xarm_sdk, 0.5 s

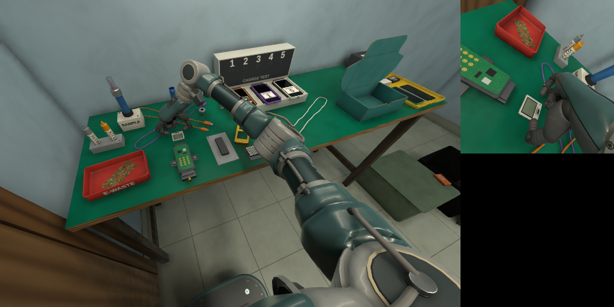R 637 -10 14, -1 1 -100, -1 100 1, 30, tips 16 16 107, 16 78 108, 7 43 74, -10 40 66, -22 39 59. Camera 127 -29 454, 60 -23 -76, -35 -94 0
arm.set_servo_cartesian([636.9, -9.8, 14.3, 179.5, -0.4, -179.6])
arm.set_gripper_position(265)
arm.move_thumb(15.6, 15.9, 106.9)
arm.move_index(16.3, 78.2, 108.1)
arm.move_middle(6.5, 43.4, 73.8)
arm.move_ring(-9.6, 39.9, 65.7)
arm.move_little(-21.5, 39.5, 59.1)

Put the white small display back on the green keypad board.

arm.set_servo_cartesian([637.1, -9.8, 6.2, 179.4, -0.1, -180.1])
arm.set_gripper_position(269)
arm.move_thumb(16.3, 16.3, 106.8)
arm.move_index(16.3, 77.8, 108.1)
arm.move_middle(6.5, 43.6, 73.0)
arm.move_ring(-9.6, 39.8, 65.7)
arm.move_little(-21.4, 39.5, 59.1)
